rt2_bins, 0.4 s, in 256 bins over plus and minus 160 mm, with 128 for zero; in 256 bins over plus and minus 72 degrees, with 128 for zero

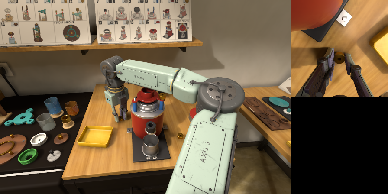R 731 108 23, 0 0 -100, -66 75 0, 23. Base. Head -1 35. Camera 244 -2 475, 82 -1 -57, -2 -100 0

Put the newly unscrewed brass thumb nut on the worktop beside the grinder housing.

0 128 128 128 128 128 128 183 128 128 128 128 128
